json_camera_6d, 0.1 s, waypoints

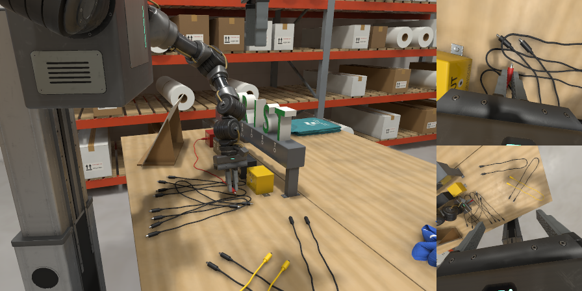R 74 -213 622, 1 95 32, 5 32 -95, 110. L 51 150 1095, 10 99 9, -94 12 -33, 11. Base. Camera 530, -1 -95 -32
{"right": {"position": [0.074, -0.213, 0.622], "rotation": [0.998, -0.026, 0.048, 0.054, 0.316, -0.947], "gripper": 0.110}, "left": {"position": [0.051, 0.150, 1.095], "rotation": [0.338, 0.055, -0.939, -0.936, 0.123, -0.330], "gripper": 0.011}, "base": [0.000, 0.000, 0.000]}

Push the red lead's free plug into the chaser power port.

{"right": {"position": [0.074, -0.214, 0.621], "rotation": [0.998, -0.027, 0.048, 0.054, 0.317, -0.947], "gripper": 0.110}, "left": {"position": [0.030, 0.101, 1.121], "rotation": [0.338, 0.056, -0.940, -0.936, 0.120, -0.330], "gripper": 0.000}, "base": [0.000, 0.000, 0.000]}
